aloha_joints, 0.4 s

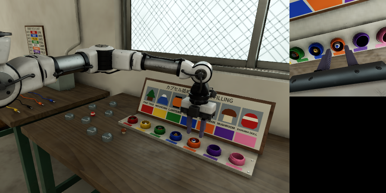R joints -11 93 95 85 -93 -85 -75, 739 -301 67, 1 0 -100, 2 -100 0, 37. Torso joints 641. Base. Camera 137 -526 416, 75 58 -33, 62 -79 2
[-0.191, 1.626, 1.660, 1.477, -1.624, -1.481, -1.304, 0.33, 0.641, 0.000, 0.000, 0.000]

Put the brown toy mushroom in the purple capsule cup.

[-0.192, 1.629, 1.655, 1.477, -1.627, -1.487, -1.304, 0.00, 0.641, 0.000, 0.000, 0.000]
